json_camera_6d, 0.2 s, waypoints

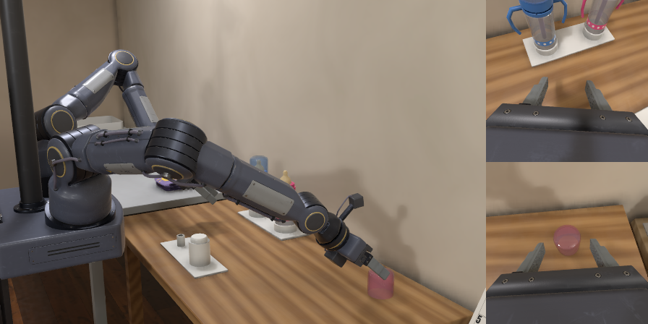R 279 229 1267, 67 57 48, 46 20 -87, 80. L -92 104 1751, 72 67 16, 0 23 -97, 66. Base. Camera 595, -2 -97 -23
{"right": {"position": [0.279, 0.229, 1.267], "rotation": [0.587, -0.799, 0.127, 0.458, 0.199, -0.867], "gripper": 0.080}, "left": {"position": [-0.092, 0.104, 1.751], "rotation": [0.692, -0.703, -0.163, 0.002, 0.228, -0.974], "gripper": 0.066}, "base": [0.000, 0.000, 0.000]}

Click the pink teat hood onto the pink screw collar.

{"right": {"position": [0.298, 0.261, 1.284], "rotation": [0.593, -0.793, 0.140, 0.467, 0.197, -0.862], "gripper": 0.080}, "left": {"position": [-0.092, 0.104, 1.752], "rotation": [0.693, -0.703, -0.163, 0.002, 0.228, -0.974], "gripper": 0.067}, "base": [0.000, 0.000, 0.000]}
